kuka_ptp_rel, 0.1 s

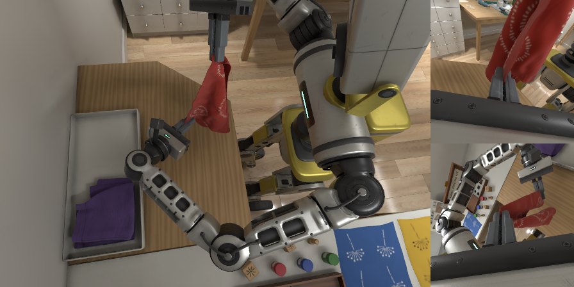R joints 114 44 -65 106 -50 84 -144, 336 -61 1309, 4 64 -77, 67 -59 -45, 2. L joints 69 21 -71 72 138 -86 -84, 396 -37 1050, -62 -70 -35, -75 67 0, 2. Torso joints 448. Base. Camera 397 251 1688, -11 -31 -94, -99 8 8

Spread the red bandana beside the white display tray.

R: PTP_REL {A1 -0.09, A2 0.12, A3 0.03, A4 -0.14, A5 0.00, A6 0.16, A7 -0.23}
R: GRIP(0.0)
L: PTP_REL {A1 0.04, A2 0.67, A3 0.10, A4 0.77, A5 -0.11, A6 0.43, A7 0.47}
L: GRIP(0.0)
